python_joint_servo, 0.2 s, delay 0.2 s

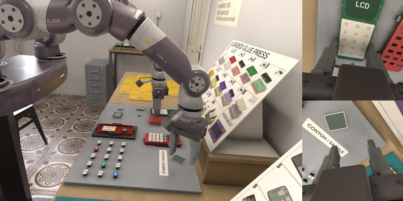R joints 1 64 6 56 0 54 -59, 605 -203 913, 0 0 -100, 84 -54 0, 54. L joints -2 55 13 79 0 33 6, 532 175 869, 1 0 -100, 7 -100 0, 55. Torso joints 758. Base. Camera 502 -679 1274, 0 92 -39, 100 3 7
right.servo_j([0.025, 1.120, 0.111, 0.973, 0.000, 0.937, -1.031])
right.gripper.move(0.054)
left.servo_j([-0.028, 0.956, 0.222, 1.382, 0.004, 0.571, 0.098])
left.gripper.move(0.055)
torso.move(0.758)
base.move(0.000, 0.000, 0.000)

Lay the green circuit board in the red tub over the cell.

right.servo_j([0.026, 1.118, 0.112, 0.975, 0.001, 0.935, -1.032])
left.servo_j([-0.066, 0.825, 0.235, 1.489, 0.003, 0.582, 0.128])
left.gripper.move(0.052)
